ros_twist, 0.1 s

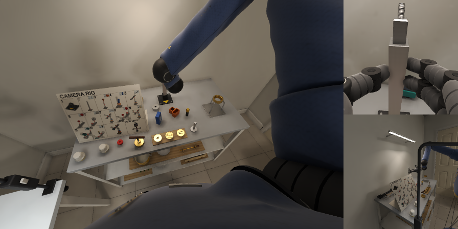R 789 -119 255, 95 2 -31, 3 -100 2, 19, tips 0 -27 176, 15 15 178, -15 14 178. Base. Camera 131 -21 657, 61 -13 -78, -22 -98 0

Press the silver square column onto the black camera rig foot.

twist: {linear: {x: -0.001, y: 0.001, z: -0.012}, angular: {x: 0.00, y: 0.00, z: 0.00}}
gripper: {position: 0.004}
thumb: {thumb_x: 0.000, thumb_y: 0.000, thumb_z: 0.000}
index: {index_x: 0.000, index_y: 0.000, index_z: 0.000}
middle: {middle_x: 0.000, middle_y: 0.000, middle_z: 0.000}
cmd_vel: {linear: {x: 0.000, y: 0.000}, angular: {z: 0.00}}
